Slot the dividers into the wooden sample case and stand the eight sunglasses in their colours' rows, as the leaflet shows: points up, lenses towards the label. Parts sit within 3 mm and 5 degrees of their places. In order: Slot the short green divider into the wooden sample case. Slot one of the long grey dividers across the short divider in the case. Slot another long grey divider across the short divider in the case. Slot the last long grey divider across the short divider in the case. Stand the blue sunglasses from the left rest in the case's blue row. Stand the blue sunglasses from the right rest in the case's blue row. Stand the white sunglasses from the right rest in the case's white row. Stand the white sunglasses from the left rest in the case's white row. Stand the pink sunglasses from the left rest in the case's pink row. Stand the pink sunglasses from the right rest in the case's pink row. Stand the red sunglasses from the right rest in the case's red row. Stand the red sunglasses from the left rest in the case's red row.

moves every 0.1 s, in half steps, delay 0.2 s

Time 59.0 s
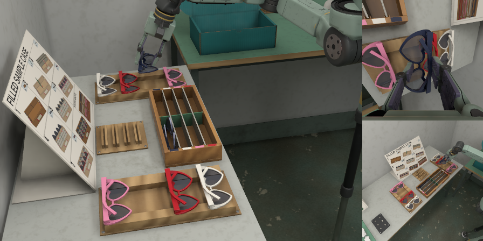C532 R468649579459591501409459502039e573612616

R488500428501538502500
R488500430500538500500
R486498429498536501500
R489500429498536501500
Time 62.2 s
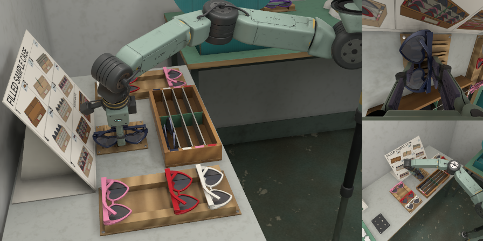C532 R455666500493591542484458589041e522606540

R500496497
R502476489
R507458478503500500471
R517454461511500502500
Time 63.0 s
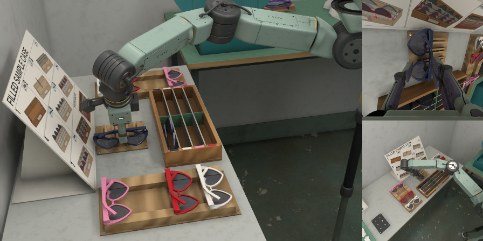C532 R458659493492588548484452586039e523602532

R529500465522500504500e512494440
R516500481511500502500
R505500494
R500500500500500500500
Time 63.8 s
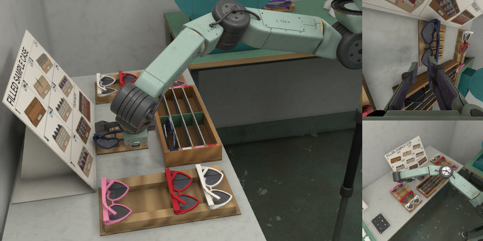C532 R467659483488575566487433573022e525599516

R493544535514500502500
R493538532508500501500
R495524531
R495514528501500502478
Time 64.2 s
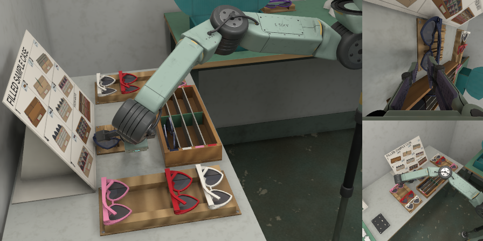C532 R465665488487569572488427567022e525603516

hold
R499500506
hold
hold
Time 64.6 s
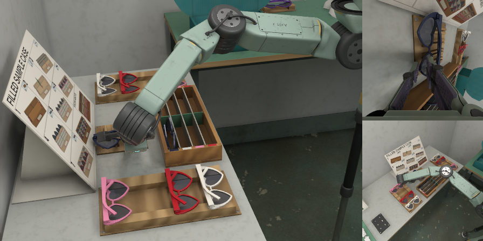C532 R464668493487568572488427567014e524604519

hold
R500502500
hold
R500504500497500500500
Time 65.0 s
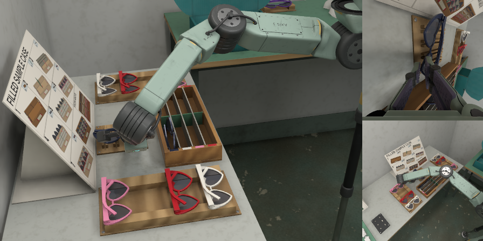C532 R465667493487567573488426566009e524603519

hold
hold
R500482497
R499456496
R502438496495496496500
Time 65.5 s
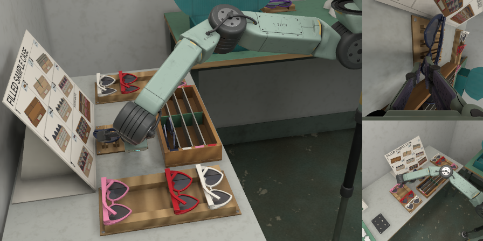C532 R465667493487567573488426566009e524603519

R502438499494490495500
R502442506491480491500
R504448512491474487500
R503450515490468485500
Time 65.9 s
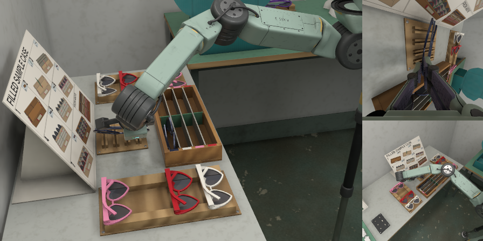C532 R465657492486569571484428567004e525597521

R503452515488468484500
R504454517488468484500
R505460521490468483500
R507470527490468483500
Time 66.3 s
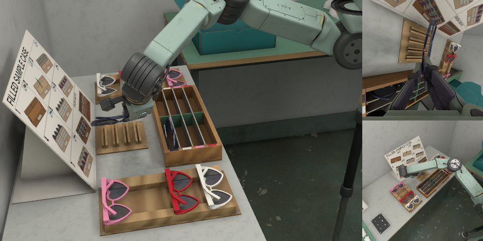C532 R465646495478575562463435567004e528587532

R508480531488468484500
R509486537488466484500e515492580
R513492542488466484500e511510585
R512498545488468484500
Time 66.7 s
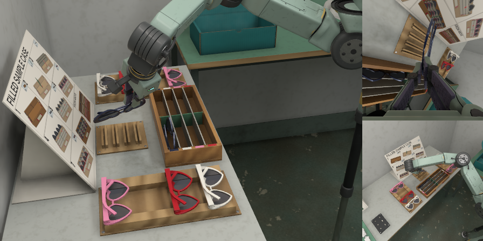C532 R467640500475582551442445560004e531581544

R512498545488468484500e525496573
R512496545490468483500e529490568
R514496544490468483500e529496565
R512498545488468484500
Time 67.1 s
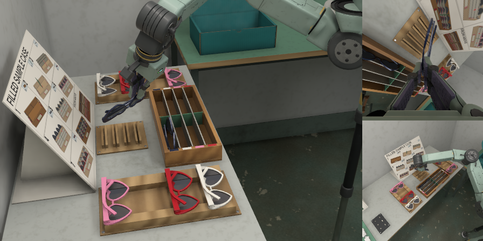C532 R469639508474589537423457548004e535581561

R512500545488466484500
R512498545488466484500
R514498544490468483500
R514498544490468483500
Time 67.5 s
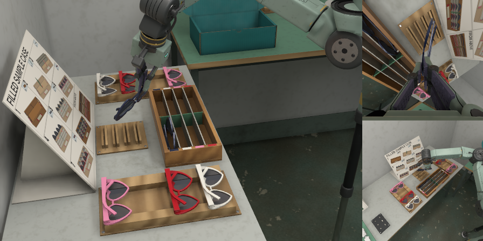C532 R472638517477594525410470531004e541581574

R514498544488468484500
R512498545488468484500
R512496545488468484500
R514498544490466483500
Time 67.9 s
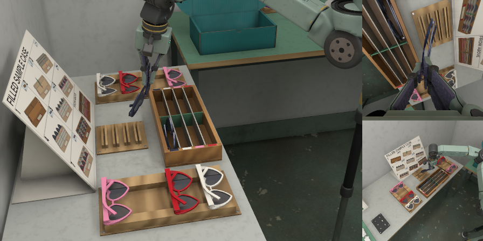C532 R475638526484598512402482510004e546586585

R514500544490466483500
R513506547490468483500
R513514547490470485500
R513518542492476489500
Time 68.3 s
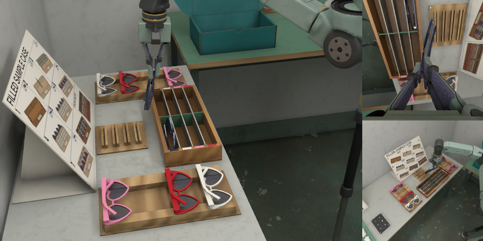C532 R478637535494600502401494488004e549591593

R510516532494482492500
R506508515498490494500
R502504506
hold
